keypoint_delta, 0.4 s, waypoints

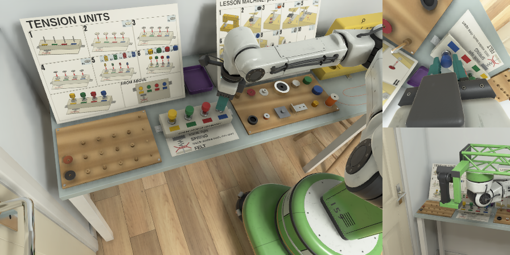R 176 638 523, 0 100 0, -28 0 -96, 32. Base. Camera 704, 10 83 54, 99 -12 0

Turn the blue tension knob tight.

R500499501493500494507500505 B500500500
